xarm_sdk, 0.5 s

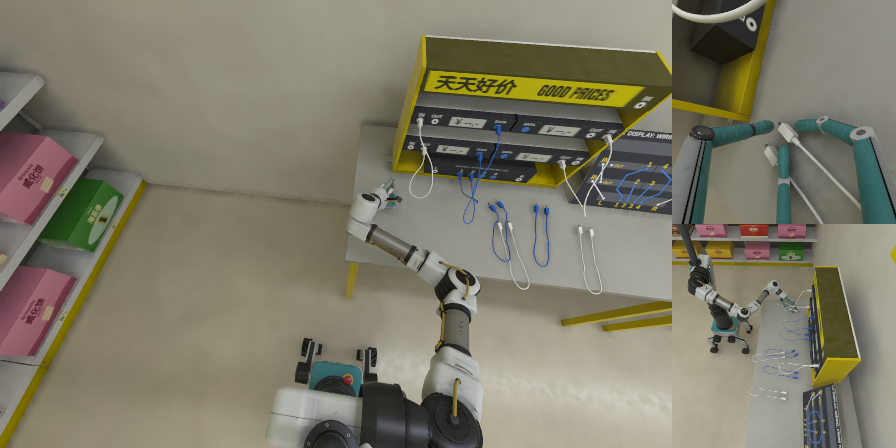R 806 -127 19, 69 -36 -63, -56 29 -78, 30, tips 0 -21 200, 19 11 199, -19 11 199. Base. Camera 149 4 960, 45 7 -89, 14 -99 0
arm.set_servo_cartesian([805.7, -126.6, 19.4, -128.9, 0.0, -117.4])
arm.set_gripper_position(145)
arm.move_thumb(0.0, -20.6, 199.6)
arm.move_index(19.0, 11.1, 199.3)
arm.move_middle(-18.6, 10.6, 199.5)
base.move(0.0, 0.0, 0.0)

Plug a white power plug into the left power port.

arm.set_servo_cartesian([805.2, -126.9, 12.2, -128.8, 0.1, -117.3])
arm.set_gripper_position(58)
arm.move_thumb(0.0, -10.4, 199.6)
arm.move_index(11.0, 6.9, 199.0)
arm.move_middle(-10.7, 5.7, 199.2)
base.move(0.0, -0.1, 0.0)
